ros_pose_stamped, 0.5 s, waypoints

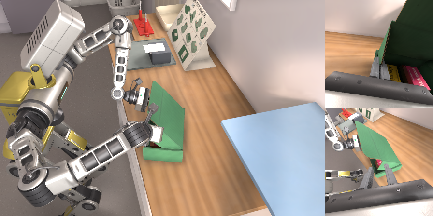R 484 -153 1034, 14 73 -67, 98 -18 0, 31. L 503 114 901, 97 0 -24, 0 -100 0, 2. Base. Camera 567 -842 1817, -5 71 -70, 100 9 2
right_pose: {position: {x: 0.4836, y: -0.1533, z: 1.0336}, orientation: {x: -0.703, y: -0.584, z: -0.313, w: 0.259}}
right_gripper: {position: 0.0312}
left_pose: {position: {x: 0.5032, y: 0.1136, z: 0.9007}, orientation: {x: -0.789, y: 0.000, z: -0.615, w: 0.001}}
left_gripper: {position: 0.0022}
base: {forward: 0.0000, left: 0.0000, turn_left: 0.000}

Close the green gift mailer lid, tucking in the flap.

right_pose: {position: {x: 0.5108, y: -0.0521, z: 1.0495}, orientation: {x: -0.640, y: -0.677, z: -0.299, w: 0.208}}
right_gripper: {position: 0.0344}
left_pose: {position: {x: 0.5036, y: 0.1138, z: 0.9001}, orientation: {x: -0.789, y: -0.001, z: -0.614, w: 0.001}}
left_gripper: {position: 0.0000}
